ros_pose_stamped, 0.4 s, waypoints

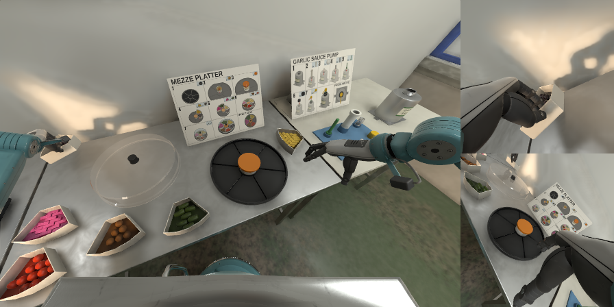R 401 -289 172, 0 0 -100, 73 68 0, 96, tips 15 -12 123, 24 106 124, 7 107 125. L 537 676 105, 20 20 -96, -66 -69 -29, 0, tips 16 -40 124, 24 -54 125, 8 -53 126. Base. Head 0 52. Camera 147 0 568, 62 0 -78, 0 -100 0
right_pose: {position: {x: 0.4008, y: -0.2894, z: 0.1722}, orientation: {x: -0.400, y: -0.917, z: 0.002, w: 0.001}}
right_gripper: {position: 0.0960}
right_thumb: {thumb_x: 0.0154, thumb_y: -0.0121, thumb_z: 0.1229}
right_index: {index_x: 0.0236, index_y: 0.1060, index_z: 0.1242}
right_middle: {middle_x: 0.0065, middle_y: 0.1067, middle_z: 0.1254}
left_pose: {position: {x: 0.5375, y: 0.6758, z: 0.1051}, orientation: {x: -0.917, y: 0.370, z: -0.056, w: 0.134}}
left_gripper: {position: 0.0000}
left_thumb: {thumb_x: 0.0160, thumb_y: -0.0403, thumb_z: 0.1236}
left_index: {index_x: 0.0242, index_y: -0.0540, index_z: 0.1250}
left_middle: {middle_x: 0.0077, middle_y: -0.0527, middle_z: 0.1258}
base: {forward: 0.0000, left: 0.0000, turn_left: 0.000}
head: {pan: 0.000, tilt: 0.901}

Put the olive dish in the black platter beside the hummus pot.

right_pose: {position: {x: 0.4007, y: -0.2895, z: 0.1722}, orientation: {x: -0.400, y: -0.917, z: 0.002, w: 0.001}}
right_thumb: {thumb_x: 0.0154, thumb_y: -0.0124, thumb_z: 0.1235}
right_index: {index_x: 0.0235, index_y: 0.1068, index_z: 0.1238}
right_middle: {middle_x: 0.0065, middle_y: 0.1068, middle_z: 0.1253}
left_pose: {position: {x: 0.5378, y: 0.6759, z: 0.1101}, orientation: {x: -0.917, y: 0.371, z: -0.056, w: 0.135}}
left_thumb: {thumb_x: 0.0168, thumb_y: -0.0574, thumb_z: 0.1165}
left_index: {index_x: 0.0218, index_y: -0.0447, index_z: 0.1212}
left_middle: {middle_x: 0.0054, middle_y: -0.0416, middle_z: 0.1200}
head: {pan: 0.001, tilt: 0.901}
